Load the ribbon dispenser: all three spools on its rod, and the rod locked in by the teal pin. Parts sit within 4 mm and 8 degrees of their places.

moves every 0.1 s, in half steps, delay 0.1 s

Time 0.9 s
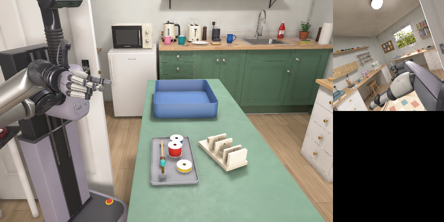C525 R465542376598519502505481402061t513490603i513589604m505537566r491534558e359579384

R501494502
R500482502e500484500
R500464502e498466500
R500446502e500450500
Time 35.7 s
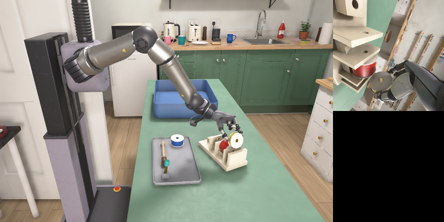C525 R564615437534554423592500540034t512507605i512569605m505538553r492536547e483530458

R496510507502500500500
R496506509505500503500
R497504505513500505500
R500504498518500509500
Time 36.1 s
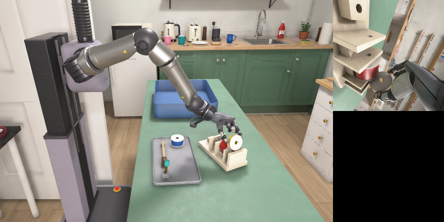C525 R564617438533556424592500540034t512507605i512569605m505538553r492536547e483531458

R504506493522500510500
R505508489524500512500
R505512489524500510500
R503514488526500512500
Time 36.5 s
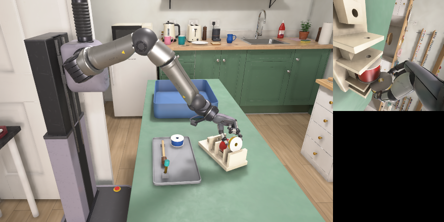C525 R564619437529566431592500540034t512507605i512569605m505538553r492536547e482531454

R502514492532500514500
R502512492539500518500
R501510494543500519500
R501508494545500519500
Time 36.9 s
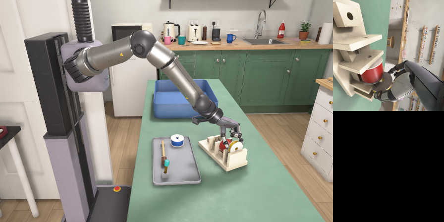C525 R565622436523580445592501540034t512507605i512569605m505538553r492536547e482533450

R501508496545500519500
R501506496545500519500
R501508496544500521500t501515497i502487498
R499514496542500521500t501507499i501493500
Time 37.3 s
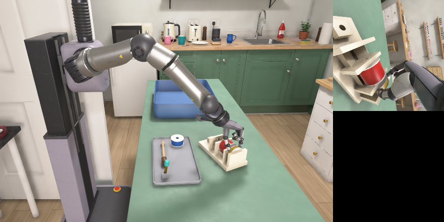C525 R565624435513594468592501540024t512513605i513563605m505538553r492536547e482535449

R499516496535500517500i501494500m500500501r500500501
R499520498524500512500t501504500i500495500
Rt501502500i501498500
R498522500t501500500i501500500m500500499r500500499
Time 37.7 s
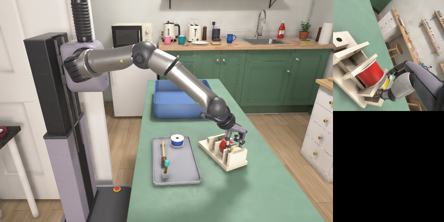C525 R565624435504599489592501540025t512513604i512564605m505538553r492536547e483542447

Rt501499500i501501500m500500499r500500499
Rt500498500i500502500
Rt501499500i500501500
Rt501491500i500510500m500499504r500499504
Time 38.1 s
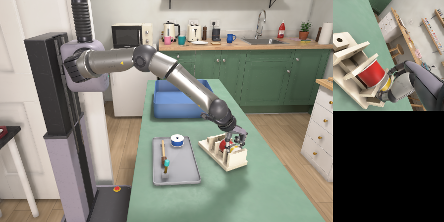C525 R565626435503600491592501540032t511508604i512568605m505538553r492536547e484544447

Rt502489500i501512500m500500505r500498505
Rt502489500i501512500m500501506r500498507
Rt502492499i501508499m500500505
R497496503t502496500m500500504r500500504
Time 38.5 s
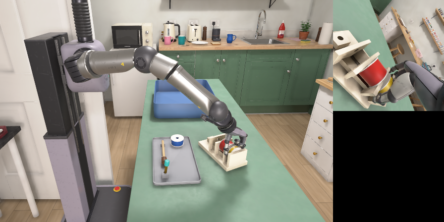C525 R565628435502600491592502540048t512498604i513580605m505537557r492534552e484544447

R497490503t501504501i500496501m500499504
R497482503t500512502i500489502m500499501r500501500
R495468503504500499500t500518501i500483502m500500497r500500497
R490456506510502500500t501517501i501485501m500500497
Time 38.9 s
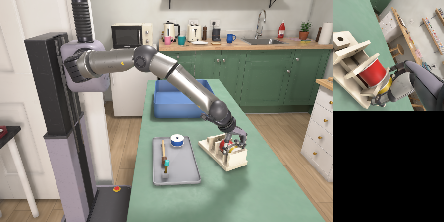C525 R565626435502600490592502540049t512498605i513580606m505537562r492534555e484543447

R479444511518506500500i501489500m500500497r500500498
R463444516526508502500t500490499i499510499m500500503r500500503
R445450524536512503500i499513499m500500504e459438463
R428460532542512504500e450442451
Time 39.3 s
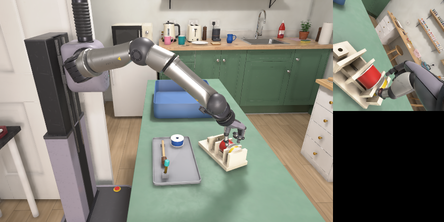C525 R562619437502600499593498538027t513512606i513567607m505537559r492534553e480536444

R414474543546514505500e442448443
R405486551548512507500
R398498556548512507500
R396508557547510509500
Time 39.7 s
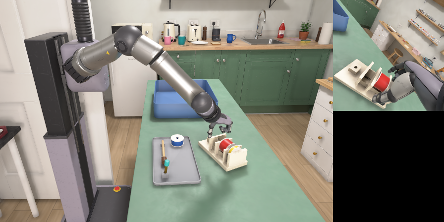C525 R549613444501597525595492529046t512500604i512579606m505537563r492534556e471527435

R396518557549510512500
R400524558548508514500
R404532557548506516500
R408538556546506515500e463548450
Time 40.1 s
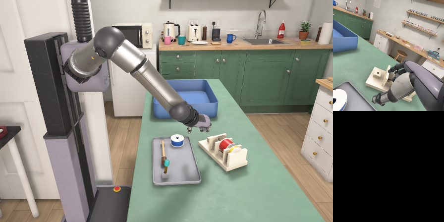C525 R531616454497586551598491520046t512499604i512579606m505537563r492534556e459528422

R420548551545506517500e477558459
R432554543541506516500
R450556535536504515500
R467552527528502511500
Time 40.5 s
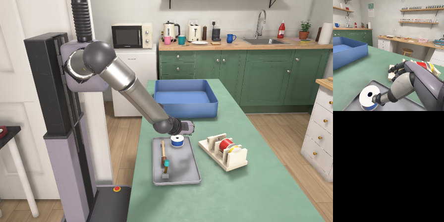C525 R517623463492569572599496515046t512499604i512579606m505537563r492534556e454537414

R481540518518500509500
R491526512
R496514507
R497506503502500500500
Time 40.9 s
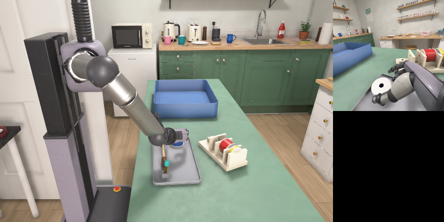C525 R512630467489558581599499514046t512499604i512579606m505537563r492534556e456545413

R500500502
hold
hold
hold
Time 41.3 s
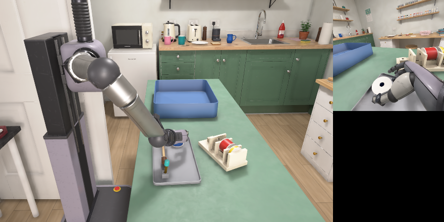C525 R512631467489557581599500514046t512499604i512579606m505537563r492534556e456546413

hold
hold
R500500502
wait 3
R501506502
R501512502
R503524505
R502532509
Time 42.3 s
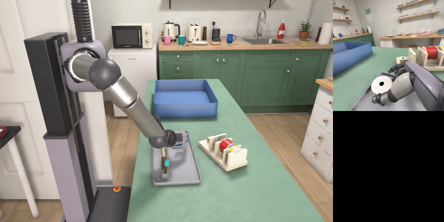C525 R513632467489557581599500514046t512499604i512579606m505537563r492534556e457547413

R502536511
R500534510498502500500t500504500i500497500
R498524508t500512500i500489500
R499514506i500489500
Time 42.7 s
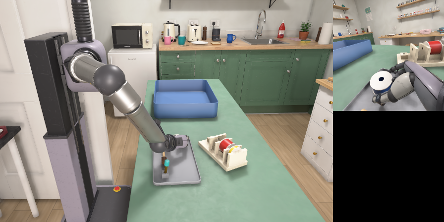C525 R513638469489557581599500513044t512501604i512577606m505537563r492534556e460552415

R500506502t500503500i500498500r500500499
R500502502t501507500i501494500m500500498r500500498
Rt500513499i501488499m500500497
Rt500515499i501486499r500500497
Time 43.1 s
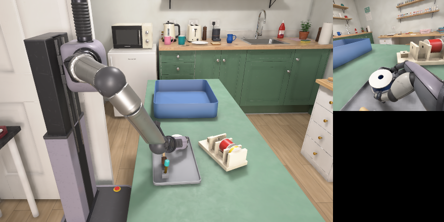C525 R513640469490558581599500513035t513507605i513572606m505537562r492534554e460553415

Rt500517498i501484498m500500497
Ri501483498m500500497r500500498
Rr500500498
Rm500500497r500500498
hold
Rm500500498r500500498
R500496502m500500498r500500498
R500490502
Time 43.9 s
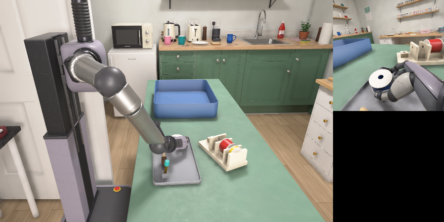C525 R513640469490558581599500513033t513508604i513571605m505537556r492534550e460553415

R500480502
R500468502497500497500m500501498r500501499
R501458502491500494500
R504450501484502488500
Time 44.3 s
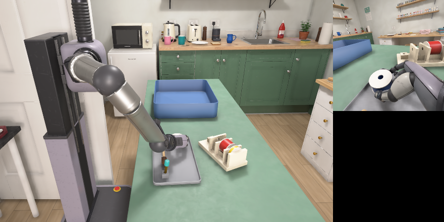C525 R513637469490558581599499513034t512508604i512571605m505537554r492534548e459551414

R508446500475502484500e456466479
R513446499468502478500r499501499e446478475
R519448498465502475500e445488474
R523452499463502475500
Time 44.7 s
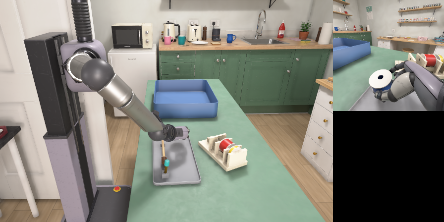C525 R515629468496569573599492512034t512508604i512571605m505538553r492535548e451546410

R527454498461502476500
R532456497458500478500
R534458494458500479500
R539458491458502479500
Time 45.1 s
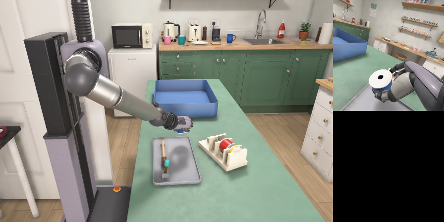C525 R519622467508583555597481514034t512508604i512571605m505538552r491536547e442549406

R542458489458502479500
R544460490457502481500
R545462492455500483500
R547466493454500485500
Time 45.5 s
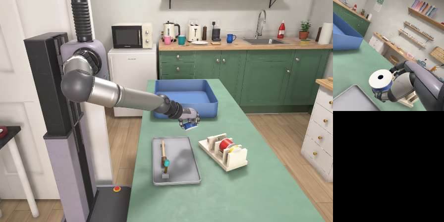C525 R527615465519593533595474520034t512508604i512571605m505538552r491536547e441552405

R547468493454500487500
R547470493453500489500
R547472493453500489500
R547474491453500491500
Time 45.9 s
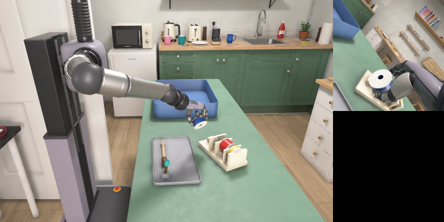C525 R535610462526596507592473527034t512508604i512571605m505538552r491536547e448547408

R549478491454500493500e549468535
R547482491454500495500e550468539
R547486493453500497500e553472544
R545490492451500496500
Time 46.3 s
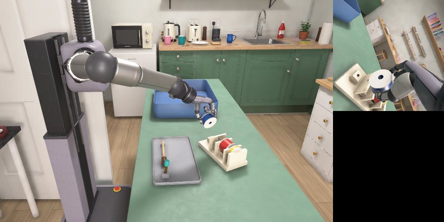C525 R544606459531593481591477534034t512508604i512571605m505538552r491536547e456541414

R543496494453500499500
R538504495452500501500
R533512498454500503500
R525520500456500504500
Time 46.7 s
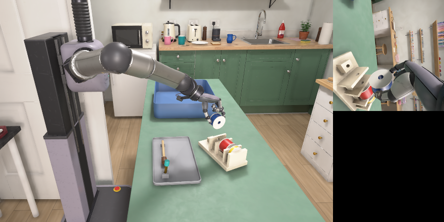C525 R551605457531584456591487540034t512508604i512571605m505538552r491536547e466537423

R518528500462500503500
R510530500473500502500
R504528501481500502500
R500520502
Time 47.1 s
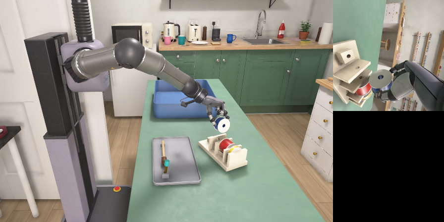C525 R555609456530572438591498541034t512508604i512571605m505538552r491536547e473536432

R500512502
hold
Re500506498
hold
